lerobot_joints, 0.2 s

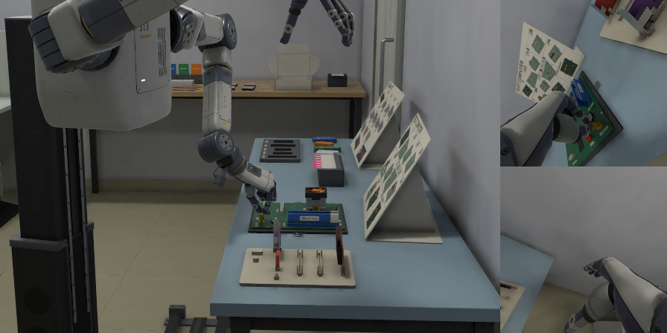R joints 112 18 -78 112 -101 102 -89, 451 17 1336, 0 0 -100, 100 0 0, 96, tips 15 -12 123, 21 106 124, 4 106 125, -13 107 122, -28 104 102. L joints -21 87 -58 122 -27 -67 105, 214 490 859, -6 44 -89, -98 -17 -2, 0, tips 15 -40 125, 17 -55 126, 6 -44 74, -10 -40 66, -21 -39 59. Torso joints 845. Base. Camera 749 -1410 1431, -28 93 -23, 96 29 0
{"right_j1.pos": 112.3, "right_j2.pos": 18.2, "right_j3.pos": -78.1, "right_j4.pos": 111.9, "right_j5.pos": -100.5, "right_j6.pos": 101.7, "right_j7.pos": -88.8, "right_grip.pos": 100, "right_thumb_x.pos": 14.9, "right_thumb_y.pos": -12.0, "right_thumb_z.pos": 123.1, "right_index_x.pos": 21.1, "right_index_y.pos": 105.6, "right_index_z.pos": 124.2, "right_middle_x.pos": 3.9, "right_middle_y.pos": 106.3, "right_middle_z.pos": 125.3, "right_ring_x.pos": -12.6, "right_ring_y.pos": 106.7, "right_ring_z.pos": 121.6, "right_little_x.pos": -28.1, "right_little_y.pos": 104.4, "right_little_z.pos": 102.2, "left_j1.pos": -21.2, "left_j2.pos": 86.7, "left_j3.pos": -58.4, "left_j4.pos": 121.7, "left_j5.pos": -27.4, "left_j6.pos": -66.5, "left_j7.pos": 105.1, "left_grip.pos": 0, "left_thumb_x.pos": 15.3, "left_thumb_y.pos": -40.0, "left_thumb_z.pos": 124.7, "left_index_x.pos": 16.6, "left_index_y.pos": -55.4, "left_index_z.pos": 126.0, "left_middle_x.pos": 6.5, "left_middle_y.pos": -44.0, "left_middle_z.pos": 73.6, "left_ring_x.pos": -9.7, "left_ring_y.pos": -40.1, "left_ring_z.pos": 66.1, "left_little_x.pos": -21.5, "left_little_y.pos": -38.9, "left_little_z.pos": 59.4, "t1.pos": 844.9, "forward.pos": 0.0, "left.pos": 0.0, "turn_left.pos": 0.0}

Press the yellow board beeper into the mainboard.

{"right_j1.pos": 112.3, "right_j2.pos": 18.1, "right_j3.pos": -78.1, "right_j4.pos": 111.9, "right_j5.pos": -100.5, "right_j6.pos": 101.7, "right_j7.pos": -88.8, "right_grip.pos": 100, "right_thumb_x.pos": 14.9, "right_thumb_y.pos": -12.0, "right_thumb_z.pos": 123.1, "right_index_x.pos": 21.1, "right_index_y.pos": 105.6, "right_index_z.pos": 124.3, "right_middle_x.pos": 3.9, "right_middle_y.pos": 106.3, "right_middle_z.pos": 125.3, "right_ring_x.pos": -12.6, "right_ring_y.pos": 106.7, "right_ring_z.pos": 121.6, "right_little_x.pos": -28.1, "right_little_y.pos": 104.3, "right_little_z.pos": 102.2, "left_j1.pos": -22.6, "left_j2.pos": 92.1, "left_j3.pos": -59.4, "left_j4.pos": 120.2, "left_j5.pos": -32.0, "left_j6.pos": -55.7, "left_j7.pos": 119.9, "left_grip.pos": 0, "left_thumb_x.pos": 15.3, "left_thumb_y.pos": -45.0, "left_thumb_z.pos": 122.7, "left_index_x.pos": 16.6, "left_index_y.pos": -48.4, "left_index_z.pos": 124.0, "left_middle_x.pos": 6.4, "left_middle_y.pos": -44.1, "left_middle_z.pos": 72.9, "left_ring_x.pos": -9.7, "left_ring_y.pos": -40.1, "left_ring_z.pos": 65.1, "left_little_x.pos": -20.7, "left_little_y.pos": -38.5, "left_little_z.pos": 58.7, "t1.pos": 844.9, "forward.pos": 0.0, "left.pos": 0.2, "turn_left.pos": 0.0}
